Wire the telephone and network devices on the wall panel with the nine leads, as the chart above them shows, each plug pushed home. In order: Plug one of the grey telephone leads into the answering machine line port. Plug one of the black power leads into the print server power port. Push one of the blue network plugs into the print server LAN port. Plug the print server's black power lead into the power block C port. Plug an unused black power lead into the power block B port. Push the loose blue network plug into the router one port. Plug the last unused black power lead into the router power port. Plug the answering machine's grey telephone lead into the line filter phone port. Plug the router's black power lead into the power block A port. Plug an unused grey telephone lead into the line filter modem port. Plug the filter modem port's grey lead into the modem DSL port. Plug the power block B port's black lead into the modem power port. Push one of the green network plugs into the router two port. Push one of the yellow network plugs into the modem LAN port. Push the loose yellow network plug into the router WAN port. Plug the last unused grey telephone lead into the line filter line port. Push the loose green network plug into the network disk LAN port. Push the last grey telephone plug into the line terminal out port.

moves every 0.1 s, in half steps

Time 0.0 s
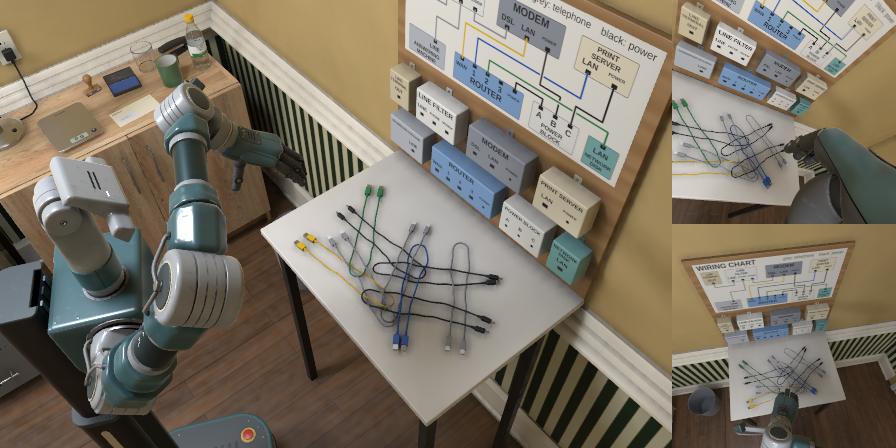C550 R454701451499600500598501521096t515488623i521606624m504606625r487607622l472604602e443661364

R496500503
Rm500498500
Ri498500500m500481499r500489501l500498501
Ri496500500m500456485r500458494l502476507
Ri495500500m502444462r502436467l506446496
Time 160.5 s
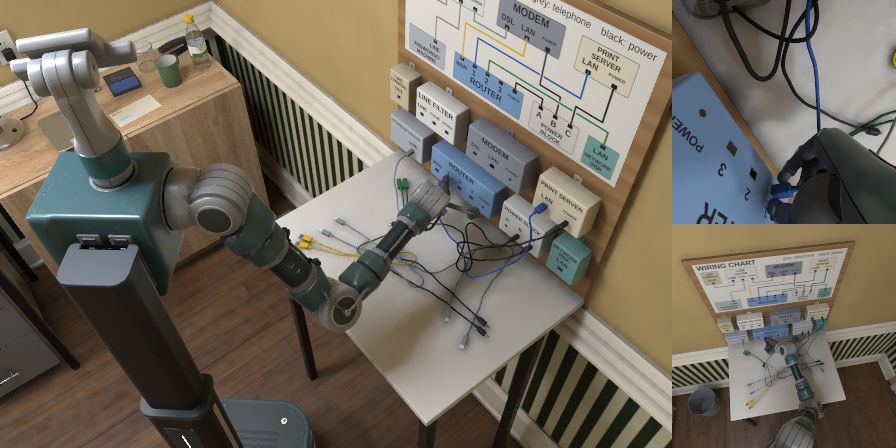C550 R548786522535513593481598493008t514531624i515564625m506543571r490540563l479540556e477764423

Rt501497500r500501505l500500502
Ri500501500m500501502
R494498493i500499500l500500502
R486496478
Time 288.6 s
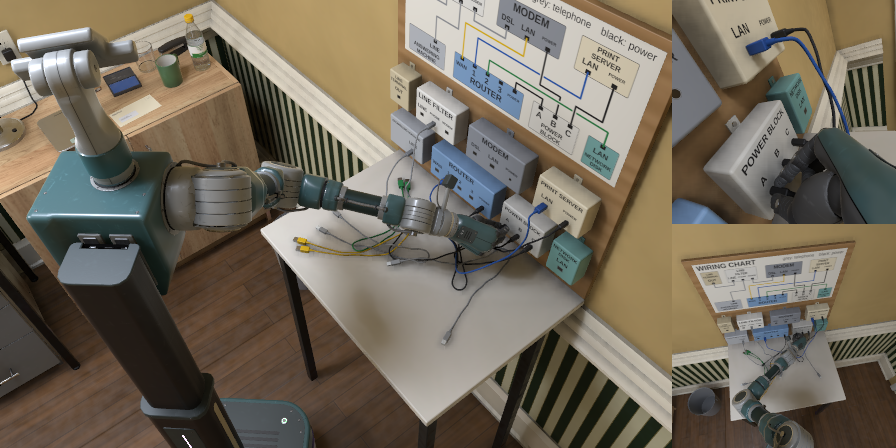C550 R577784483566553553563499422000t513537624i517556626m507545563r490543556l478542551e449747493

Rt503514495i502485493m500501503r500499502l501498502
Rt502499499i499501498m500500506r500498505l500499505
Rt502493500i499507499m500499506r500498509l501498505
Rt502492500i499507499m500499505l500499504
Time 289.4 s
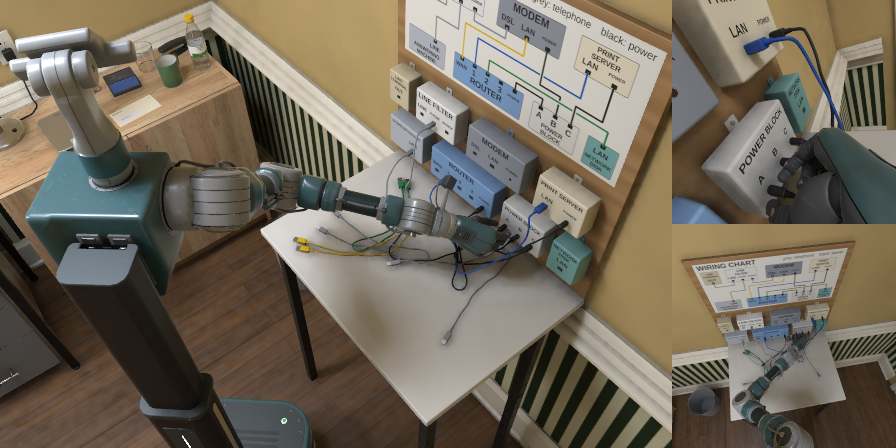C550 R576784482566553553563500422011t515529624i515565625m506544571r490540566l478539558e448748493

R476486480m500500502l501500501
R460478468500494500500l501500501
R449470458499486502500r500500499l500500501e465530475
R450464456499476502500m500499501e475530473
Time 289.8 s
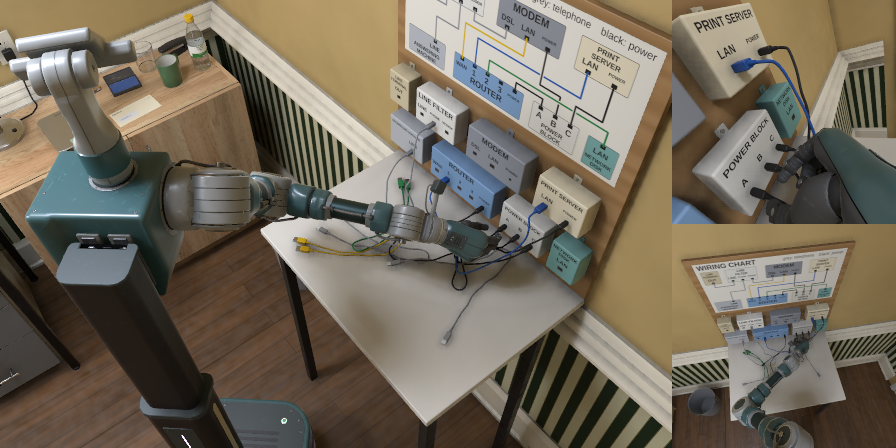C550 R568779476562554557568500427010t515529624i515564625m506544573r490540567l479539559e442752490

R454458465499468502500e492524474
R457466473497462501500t500504500i500496500e504524473
R454478476497460501500m500500501e506526468
R452488475497460501500t500504500e508528464
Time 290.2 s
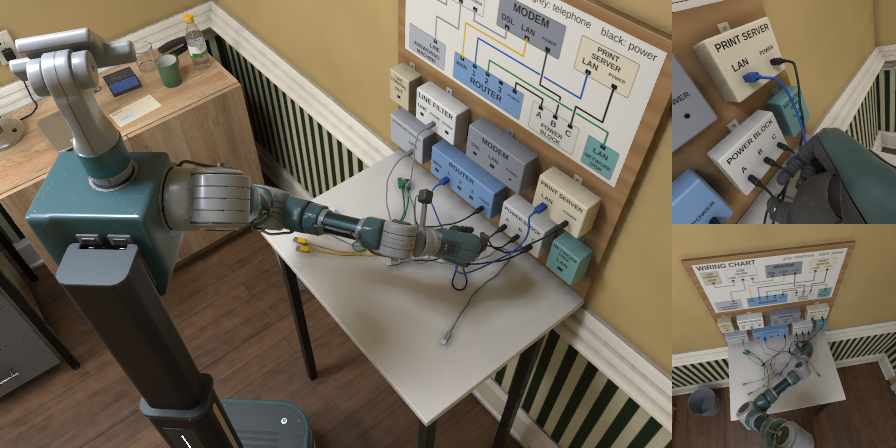C550 R560774471547556569583500444006t515532624i515562625m506543574r490540566l478539560e441757484

R451492477497462501500t500504500i501496500e514524467
R453494478499462502500t500504500i501496500e517526464
R455496479499460502500t500504500i501496500e519532451
R458498480497460501500t500504500i500496500
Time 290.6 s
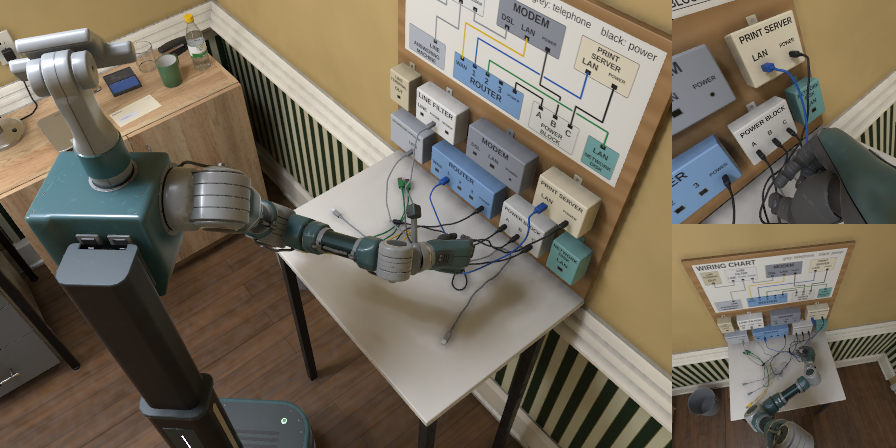C550 R548773467523558579596500472000t515537624i516557625m506543574r490540566l478539560e443762476

R460498481497462501500t500504500i500496500
R460498481497462501500t499504500i500496500
R460498481497462501500t499504500i500495500
R461498484497460501500t500502499i501497499
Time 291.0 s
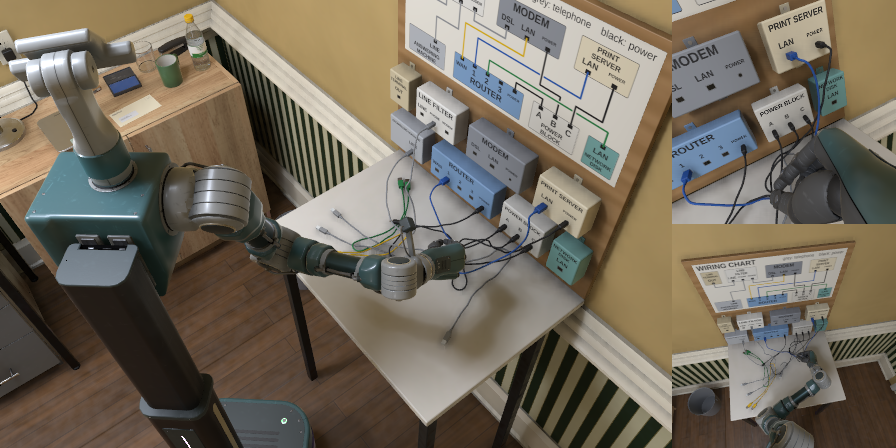C550 R540773464504559580600500496000t515540625i516554626m506543574r490540566l478539560e446769464

R461498484496460500500t501512495i502487495m500500498r500500498l501500498
R462498487496462498500t502516494i503484494m500500497r500500497e517518435
R463498489498462499500t501506499i501494499m500500497r500500497l501501497
R462498491498462499500t501504499i501496499m500500497r500500497l501500497
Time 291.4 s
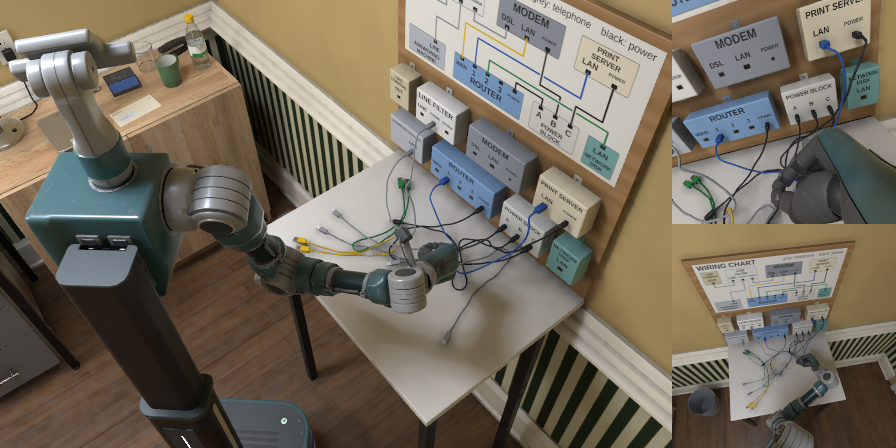C550 R531773461479562576596500527000t515541624i517552626m506544572r490540563l479539557e448772452

R461498495498462499500m500500497r500500497e511512434
R462498502496462498500m500500497l500500498e505512425
R462498506496462498500t500503499i500501500m500500499r500501500l500501500e504508427
R472498518498462499500m500500502r500501502l500500502e515502436
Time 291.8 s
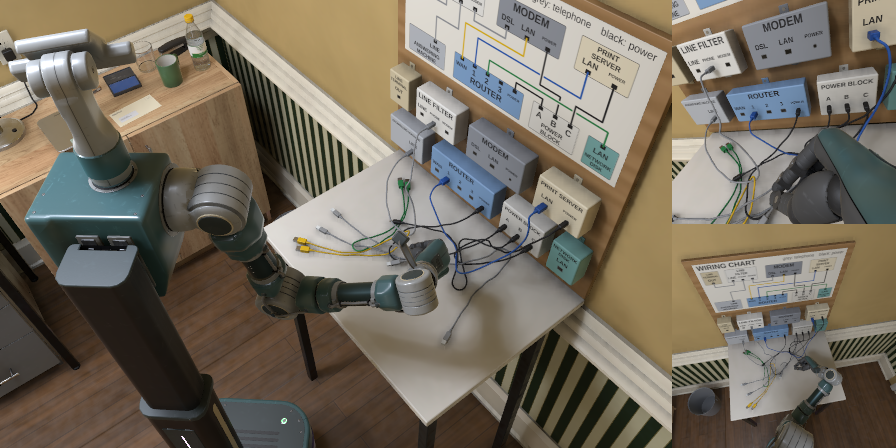C550 R523772462462564567587500549000t515539625i517550625m506544569r490540561l479540555e449775438

R486498531498462499500m500500503r500500503l500500503e528496445
R501498540499462497500m500500503e545490451
R512498545497462496500m500500502r500500502l500500502e556486456
R518500546497462496500m500500502e567480461
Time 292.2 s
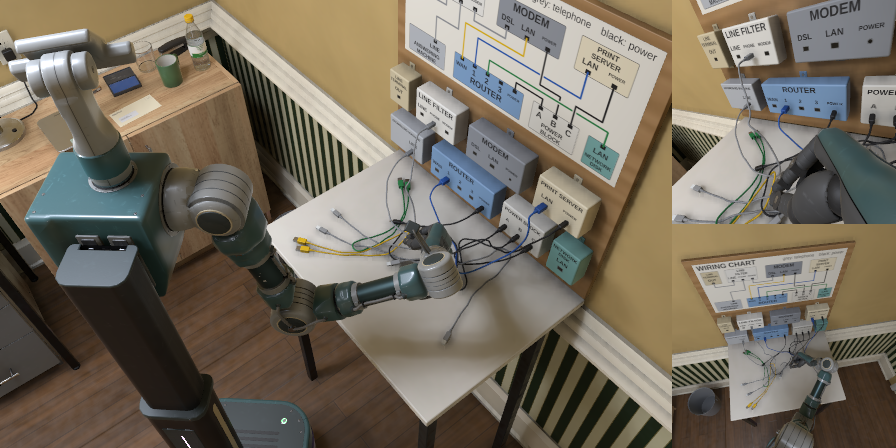C550 R522773469446566553570500572000t515539625i517550625m506543572r490540564l479539558e457773427

R521502545499462497500r500500501e572474465
R520506542500462496500e572470470
R520514542500464496500e573466477
R517522539500464496500t500503499e569462484
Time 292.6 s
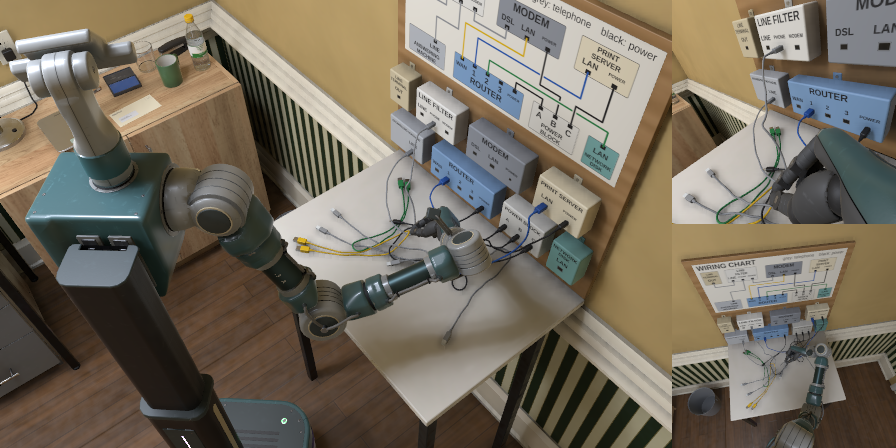C550 R526774477435567535547500588000t515539625i517550625m506543573r490540565l479539559e472767421

R514532535498464495500e570460489
R510540527498464495500e565460493
R505548518500464496500e561460498
R499554511500462496500t500504499e556458502
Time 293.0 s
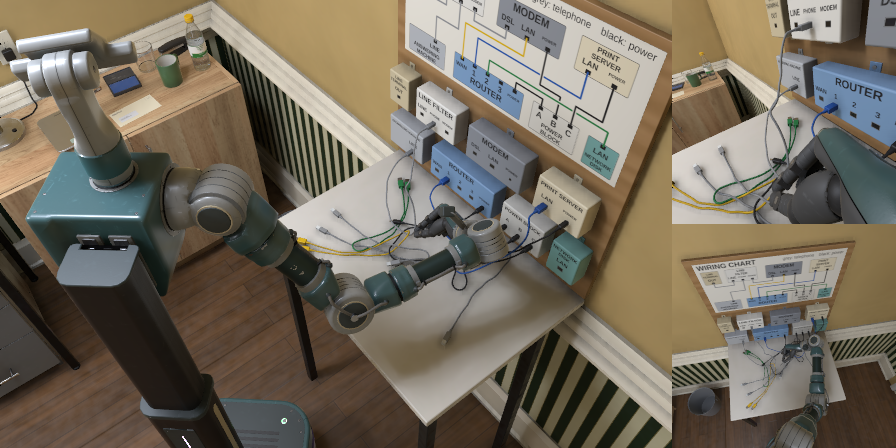C550 R529785482429569513518500598000t515538625i517550625m506543573r490540565l479539559e485759419

R497560507500462496500e551462518
R492562503500466496500e539470530
R486560502500470496500
R478552501500476496500i500502500
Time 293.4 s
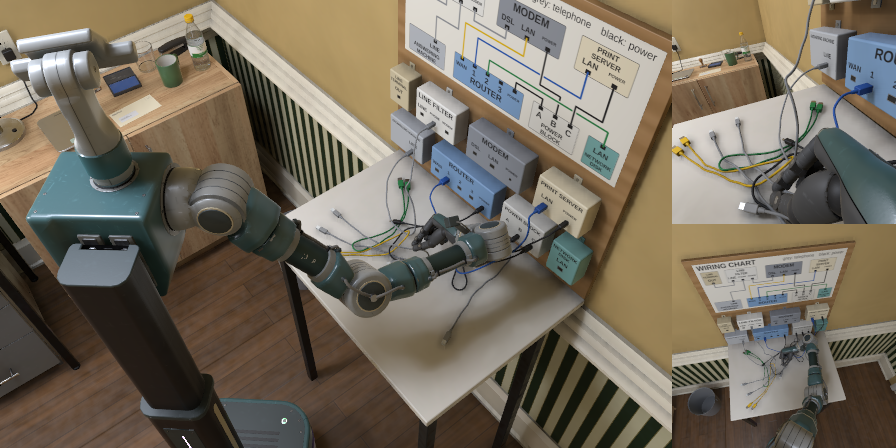C550 R527798483430571496494500600000t514539625i517550625m506543573r490540565l479539559e492753424

R472542498
R475526497501496498500
R486510498
hold
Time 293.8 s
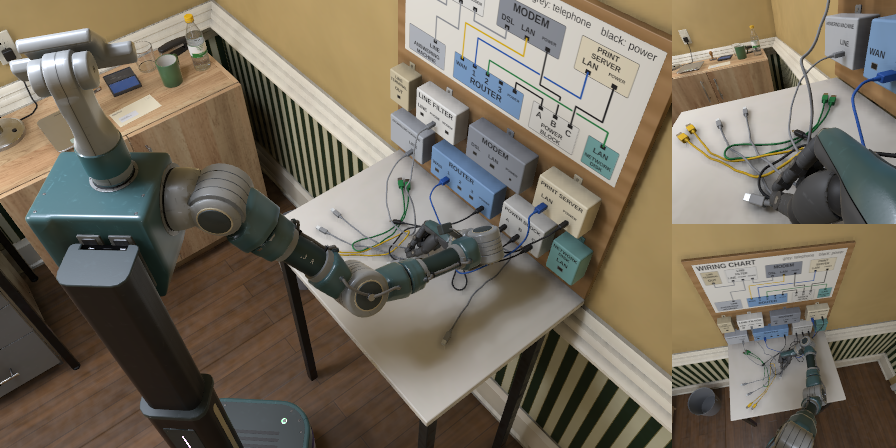C550 R524803482430572493490500600000t514539625i518550625m506543573r490540565l479539559e491755425

hold
Rt500503498
R496498498
hold
Rt500506498i500499499m500500499r500500499l500500499
Rm500500498r500500498l500500498
Rt500503499i500502500l500500499
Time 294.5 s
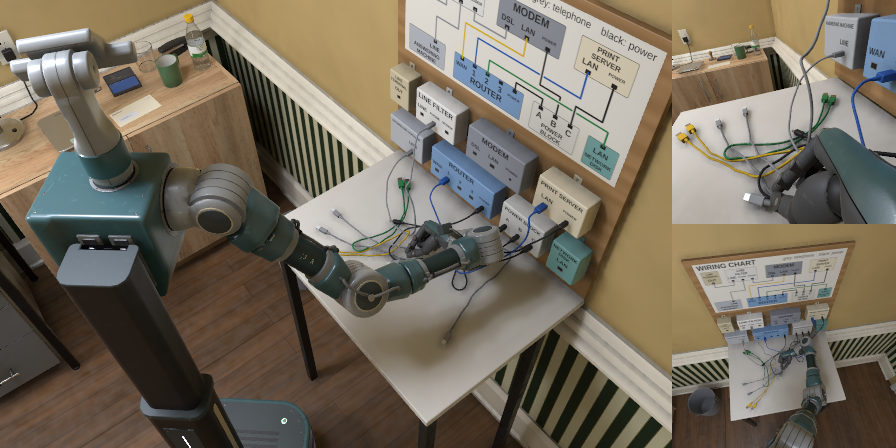C550 R524803482430572493490500600000t514539624i518549625m506544572r490540564l478539558e491755425

Rt500495500i499511501m500500501r500500501l501500501
Rt500488500i498517501m500500502r500500502
Rt500488500i498516500
Rm500500501r500500501l500500501
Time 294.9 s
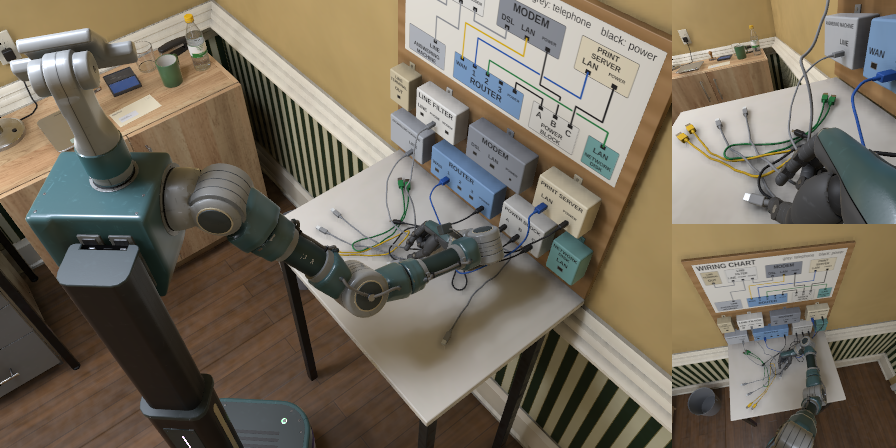C550 R524803482430572493490500600009t514530624i516563626m506544574r490540565l479539559e491755425

Rt500497500m500500501
hold
R496498498t501501500i499500500
R485498495500502500500
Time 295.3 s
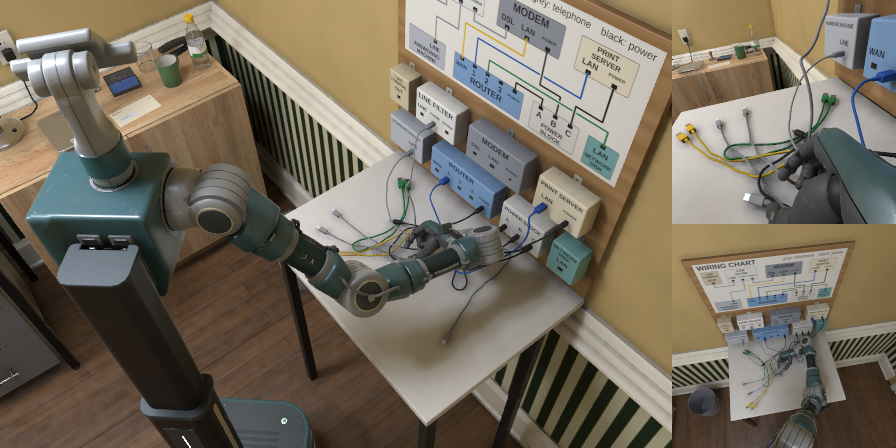C550 R523803482430572494490500600013t514527624i515567626m506544574r490540566l479539559e491755425

R470498488500506500500
R465506486500508500500
R468518487500508500500
R481524493t500501501
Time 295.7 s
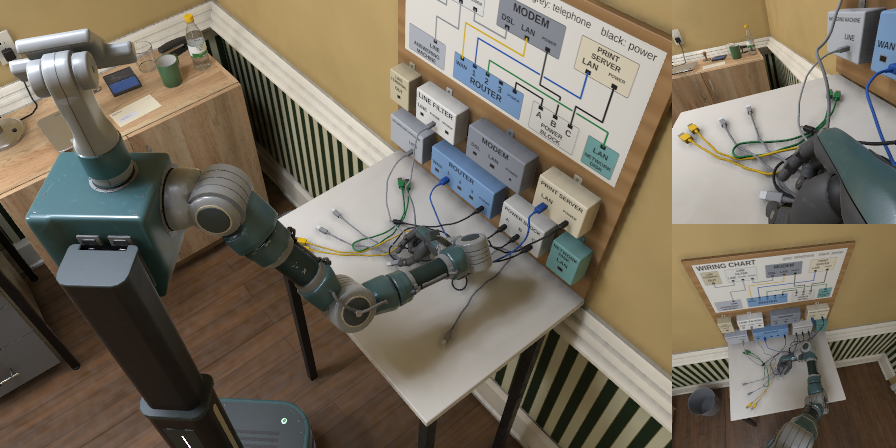C550 R517805480430572497496500600013t515527624i515567626m506544574r490540566l479539559e485759419

R490524498500502500500
R497520501
R497514501i500499500
R498508499
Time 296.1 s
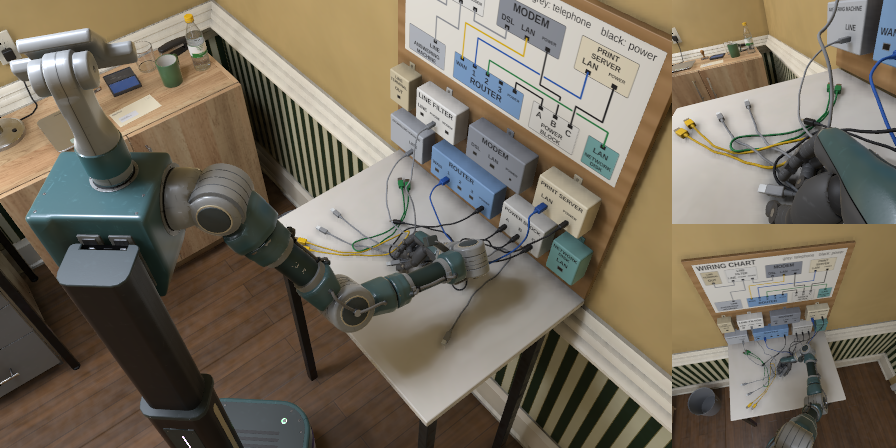C550 R517809480430571497496500600012t515528625i515567626m506544574r490540566l479539559e484760420

R496506498
R496504498i500499500
hold
R498500499i500498500
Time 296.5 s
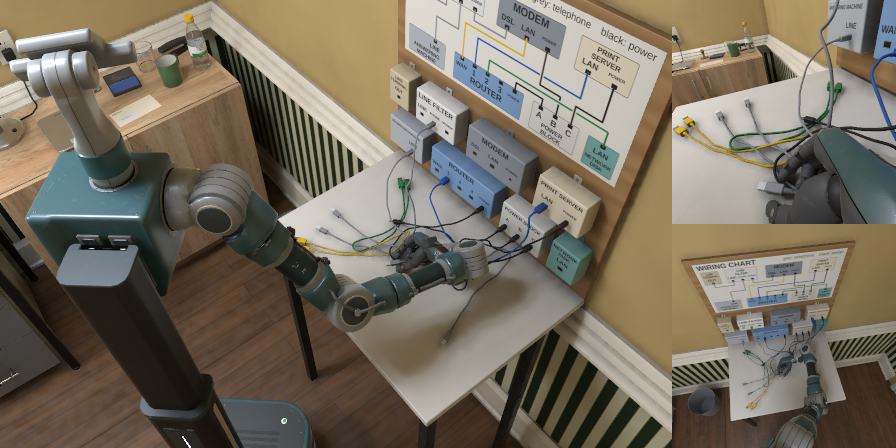C550 R517810480430572497496500600011t515528625i515566626m506544574r490540566l479539559e484760420

hold
Ri500498499
hold
hold
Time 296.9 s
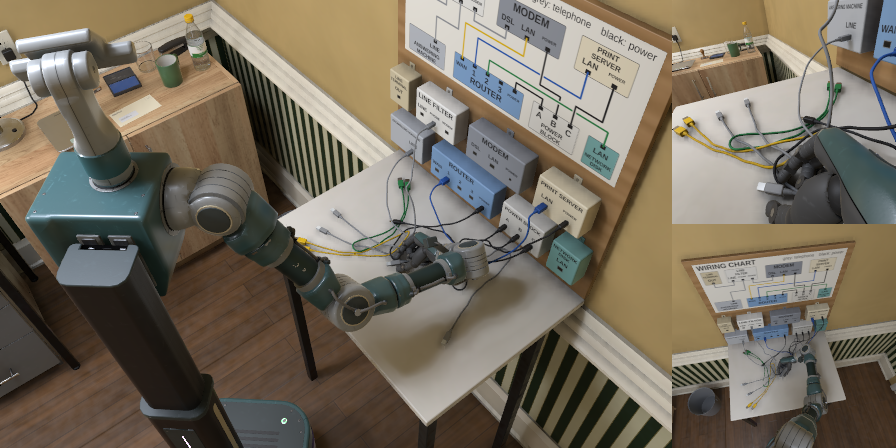C550 R517810480430572497496500600011t515528625i515564625m506544574r490540566l479539559e484760420

R496494498504500500500
R496492498507500499500t500503500i500498500
Rt500505499
R498496499t501512497i501491498m500500497r500500498l500500498
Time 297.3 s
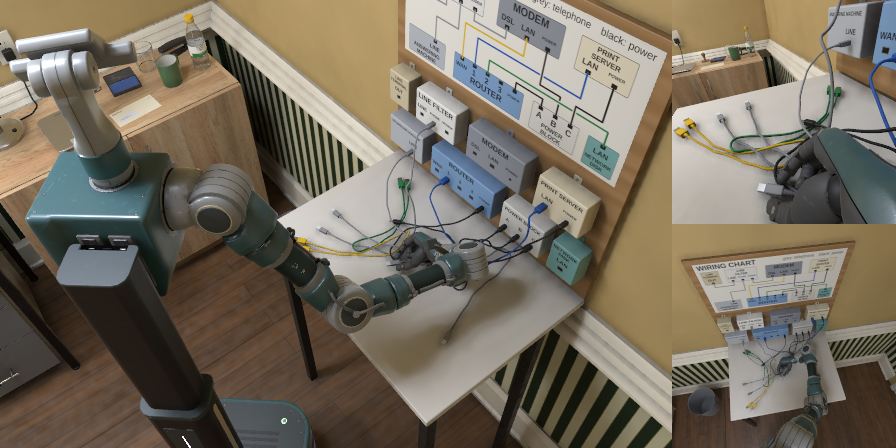C550 R517809480431572500496497600007t515532624i515563625m506544574r490540566l479539559e483760420

Rt500503499i500499500m500500499r499500500l501500500
Rt501508498i501493498m500500499r500500499l500500499
R496500498t499495501i499504501m500500502r500500501l500500501
R496502498t500498501i500501501
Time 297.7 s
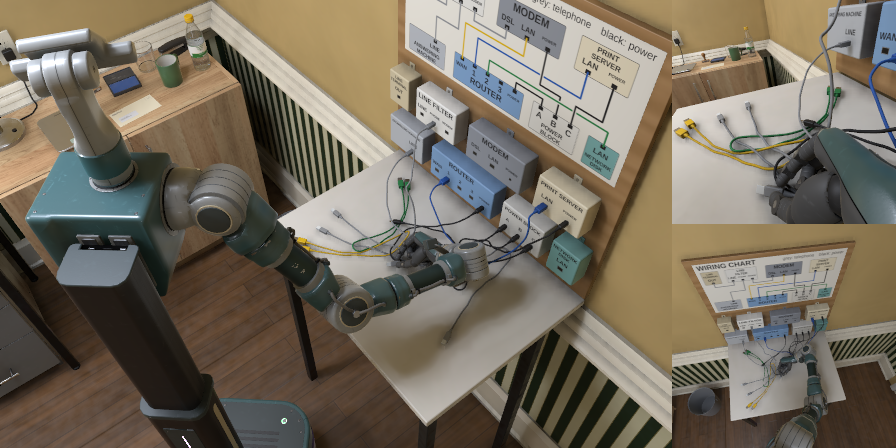C550 R517809480430572500496497600001t515536623i516559624m506543574r490540565l478539559e483760420

Rt499500501i499505501
hold
Rt500504500
Rt500504500
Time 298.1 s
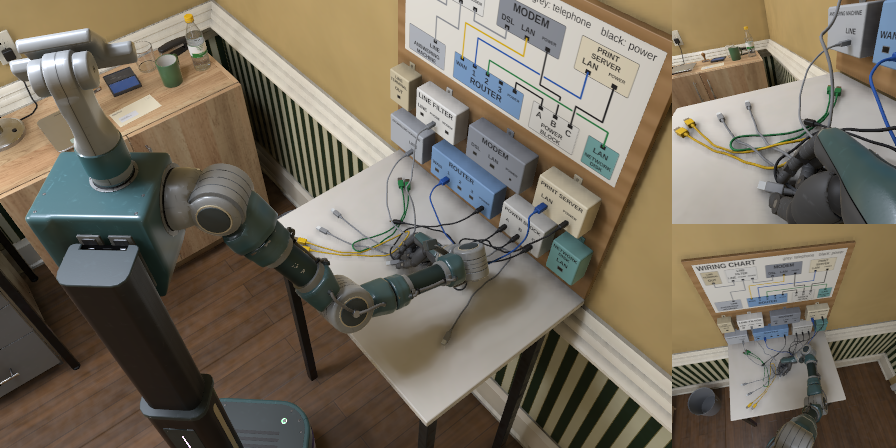C550 R517809480430572499496497600002t515537624i515563625m506544575r490540566l478539559e483760420

Rt500501500i500501500
Rt501506498i501493498m500500498r500500499l501500499
Rt501510496i502488497m500500497r500500497l501500497
Rt501508497i501491498
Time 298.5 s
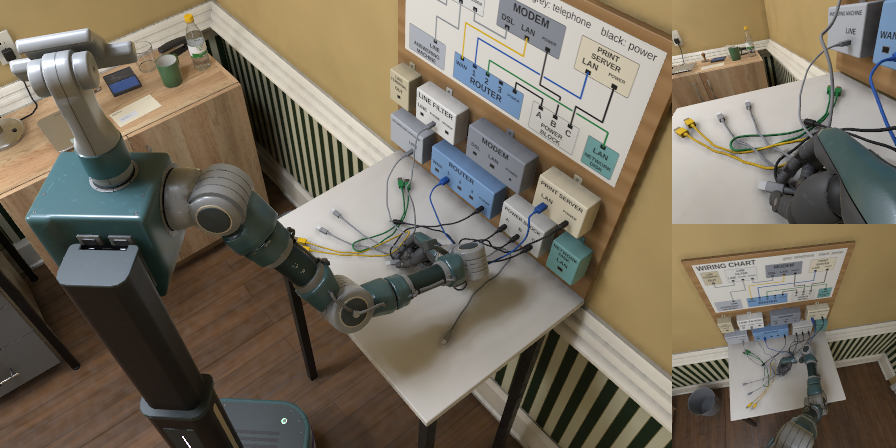C550 R517809480430572500496497600000t515539624i516561625m506544573r490540565l479539558e483760420

R498500499m500500497r500500497
Rt500502499i500498499m500500497r500500497l500500498
R492496498m500500497l500500498
R486488498t499502500m500500497r500501498l500501498
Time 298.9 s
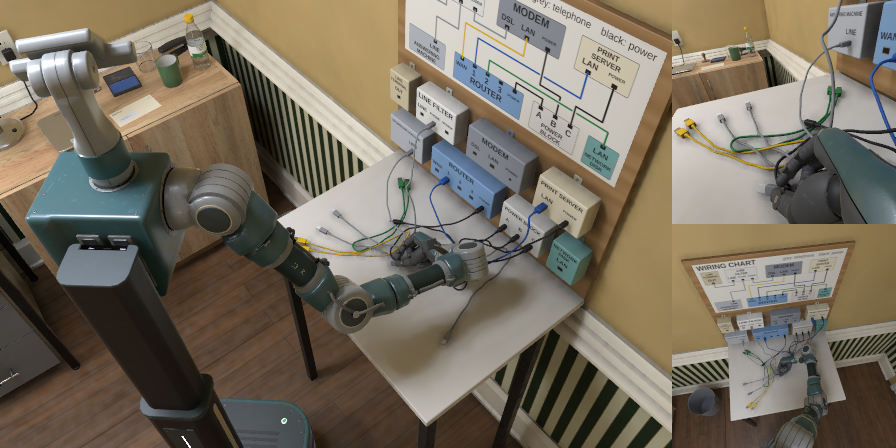C550 R516809480430572500496497600000t516542622i516558624m507544569r490540561l479539555e483760420

R476482491
R470480488i500499500
R478486490t500502499i500498500m500500499r500501499
Rt500503499i500497500m500500498r500501498l500500499
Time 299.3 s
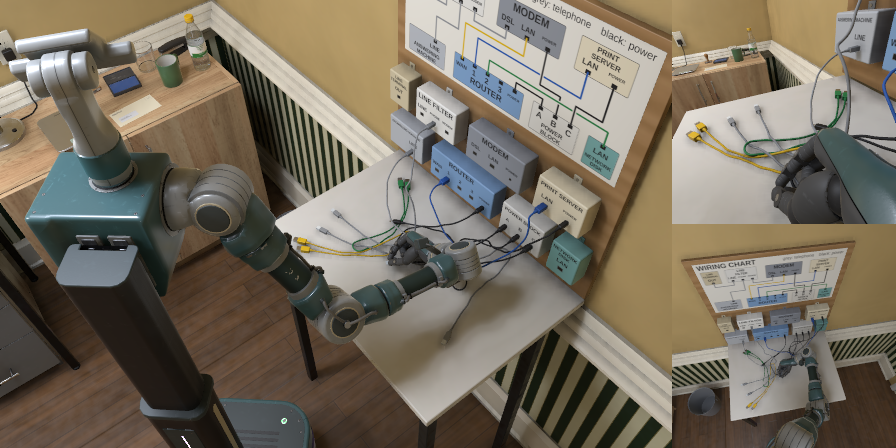C550 R512806478431572500496497600000t516543622i516556624m507544567r490541560l479540554e479762415

R498498499t500499502i500501502m500500507r500499506l500499505
Ri500501502l500499506
Rt500500501i500499501
Ri500496500
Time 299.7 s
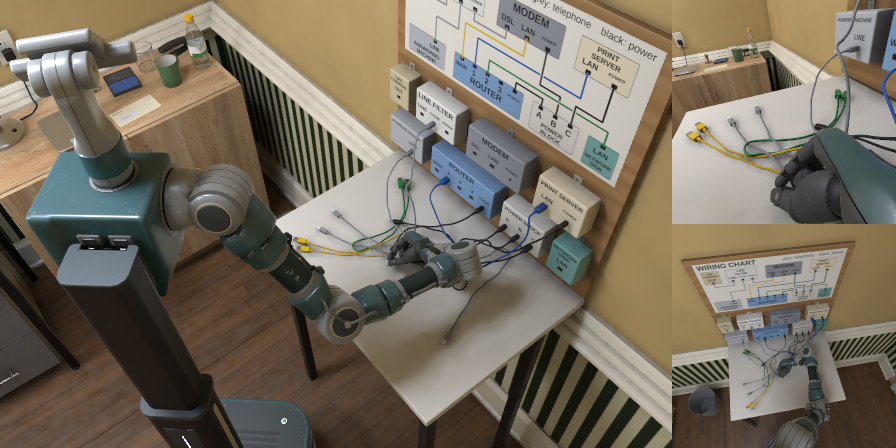C550 R512806478430572500496497600000t515543624i516557626m507544574r490540566l478539560e479762415

Rt500501500i501495500
R510494502t500491500i500504500
R530486507497500501500t500487500i499509499
R547482513496500500500t500488500
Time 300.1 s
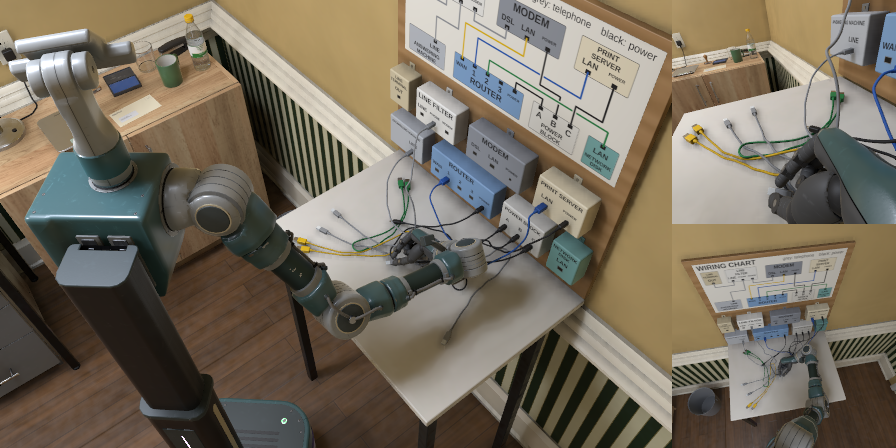C550 R516804479430571499496498600003t515534624i516560625m507544574r490540566l478539560e482761417

R552484516496500500500
R541488512
R520492505498500499500
hold
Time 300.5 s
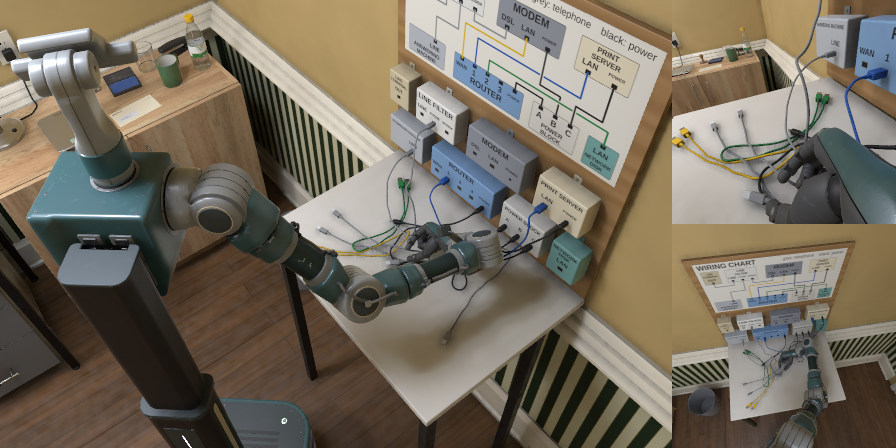C550 R524802481430571497496500600010t515529625i515564625m507544575r490540566l478539560e489756422

hold
hold
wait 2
R497500501
hold
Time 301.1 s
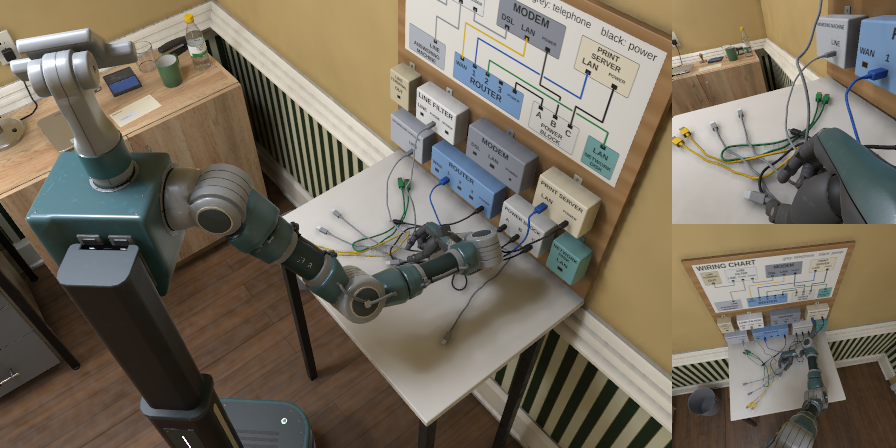C550 R524802481430572497496500600010t515529625i515564625m507544575r490540566l478539560e489756422

hold
hold
R477498498500502500500
R458498496500504500500
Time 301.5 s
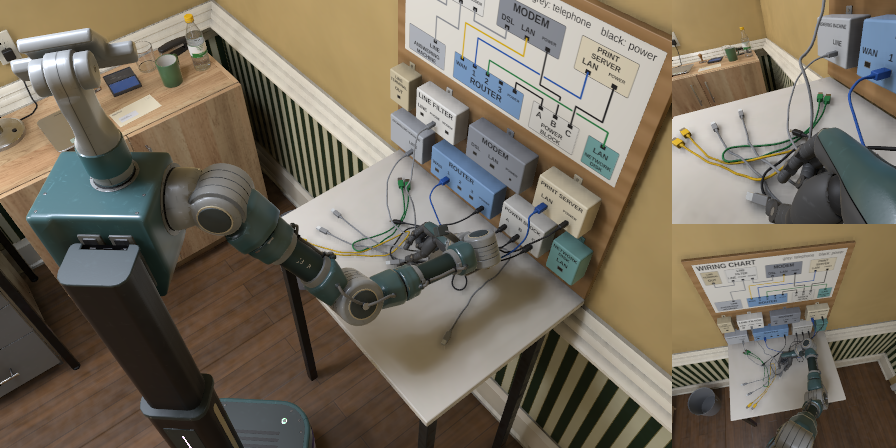C550 R523802482430572498496500600010t515529625i515564625m507544575r490540566l478539560e488757422

R448500493500506500500
R452502495501508498500
R455510497500508500500
R461518497500506500500
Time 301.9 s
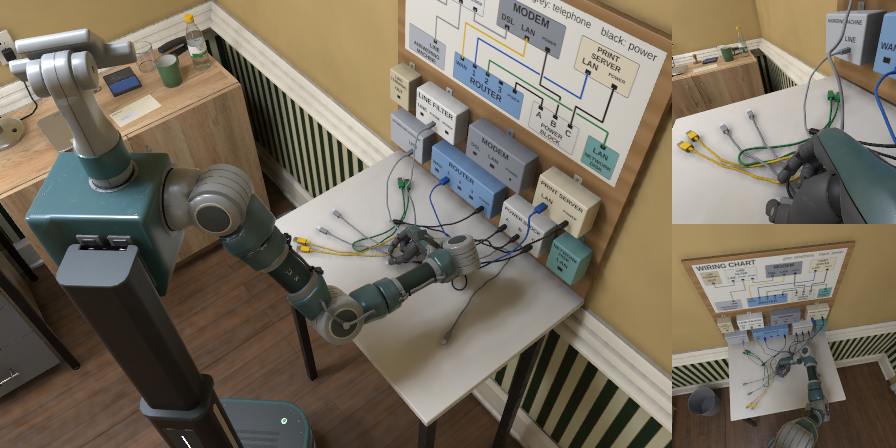C550 R512804481431572501502500600010t515529625i515564625m507544575r490540566l478539560e478763415

R476524500500504500500
R489526499
R496522500
R498516499
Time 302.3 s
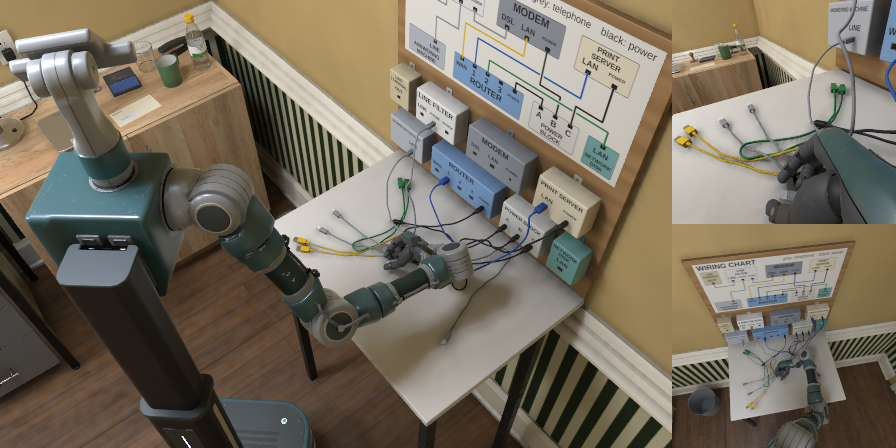C550 R510809481430572502503500600010t515529625i515564625m507544575r490540566l478539560e475764415

R498510499
R498506499
hold
hold
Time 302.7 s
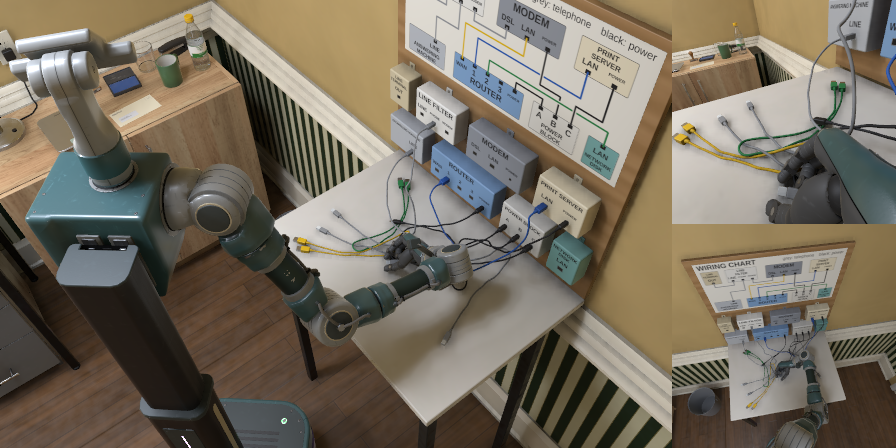C550 R510810481431572502503500600010t515529625i515564625m507544575r490540566l479539560e475764415

hold
R504498500
R513498500
R520496500l501499500
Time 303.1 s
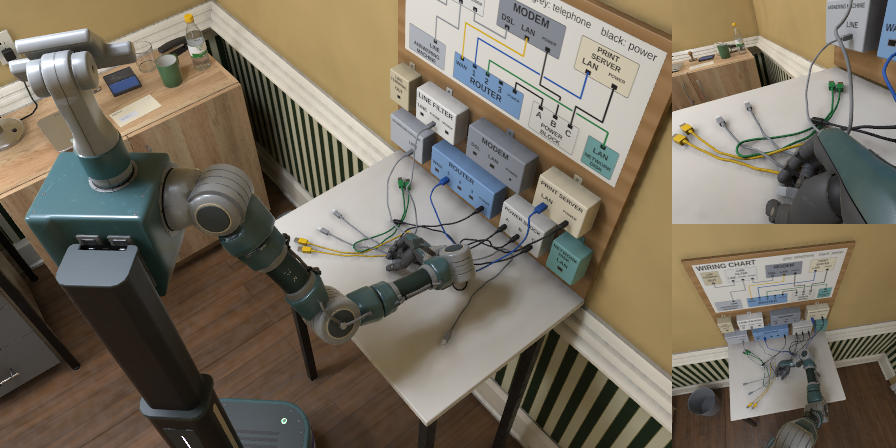C550 R512810481431572502503500600010t515529625i515564625m507544575r490540566l479539560e477764416

R521498499
R521498499
R518500500i500501501
Rl500501500
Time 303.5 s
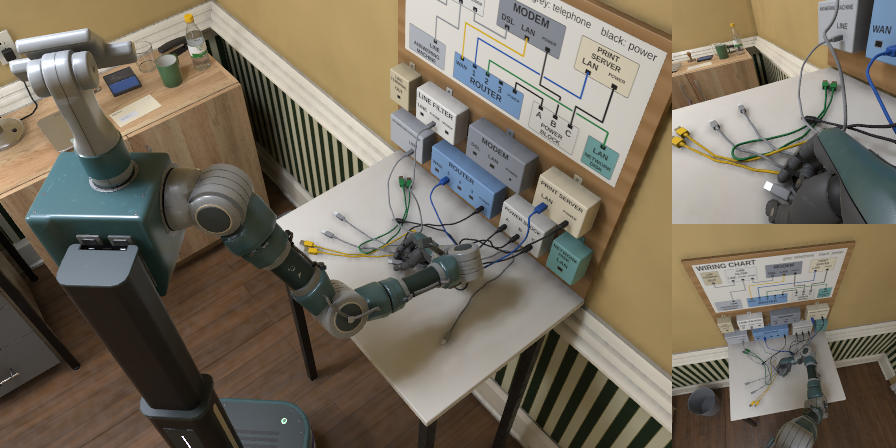C550 R516810481430572502503500600011t515529625i515565626m507544574r490540566l479538560e481762418

R502502501
hold
Ri499500500
Rt499500500
hold
Ri500500499
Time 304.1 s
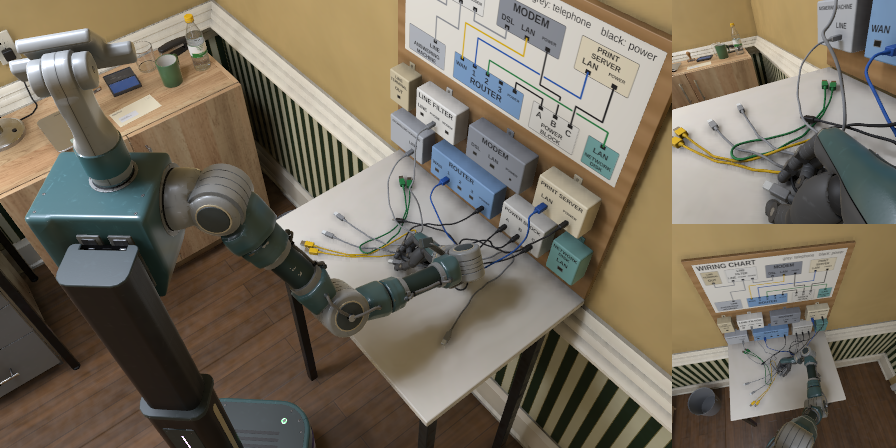C550 R516810481431572502503500600011t516529625i515565626m507544574r490540566l479539560e481761419

R501498498504500500500
R504496497507500499500
R506496496t498500500
R505498498502500501500
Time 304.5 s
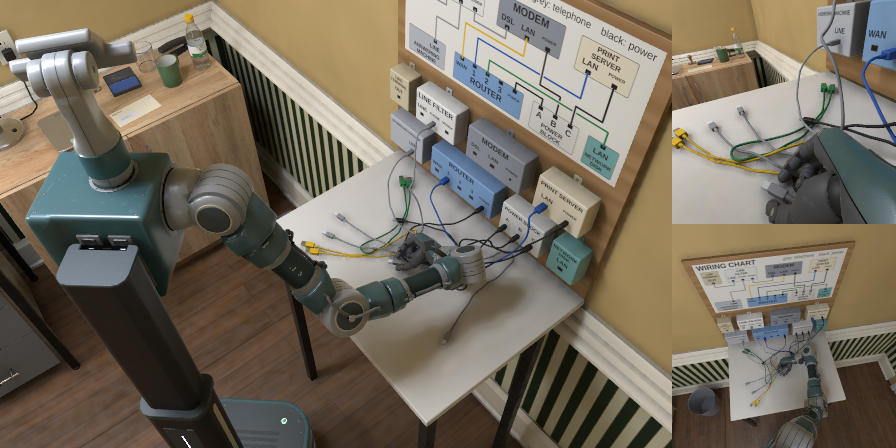C550 R517810481431572504503497600010t515529625i515565625m507544575r490540566l479539560e481761419

R503500499t499500500
R500502500
hold
hold
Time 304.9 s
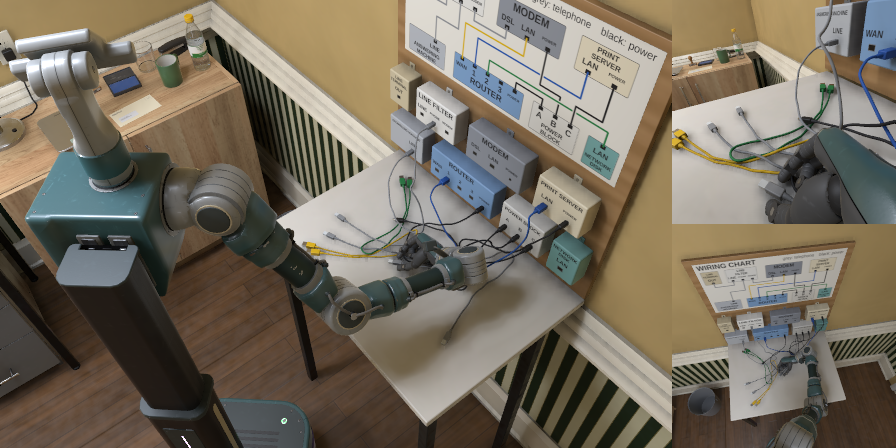C550 R518810481430572504503497600010t516529625i515565625m507544575r490540566l479539560e482761419

Rt499503500i500499501
Rt499505500i500497501
Rt499506500i500496500
Rt499506500i501493500
Rt499505500i501493500
